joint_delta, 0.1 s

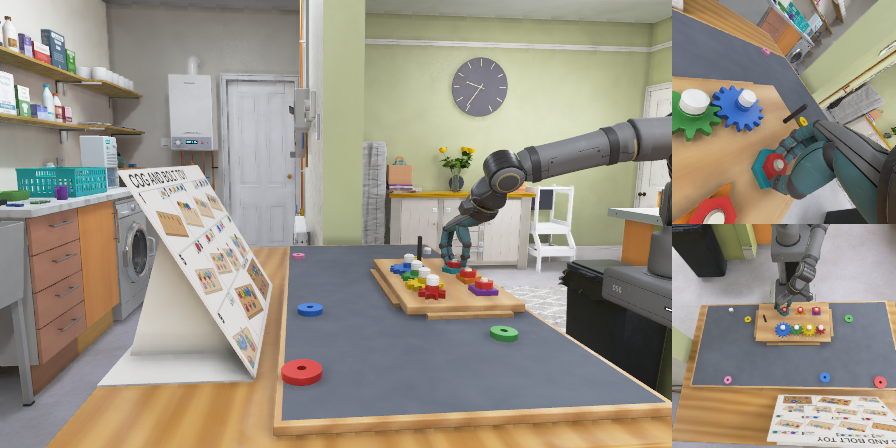R joints -50 57 -65 81 16 56 69, 574 -8 55, 0 0 -100, 32 -95 0, 20, tips 6 24 103, 20 57 105, 4 56 105. Torso joints 532. Base. Camera 913 880 265, -10 -98 -14, -100 10 1

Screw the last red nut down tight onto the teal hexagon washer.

R501500499497500506503486t501501500i500499500m500499500 B500500500
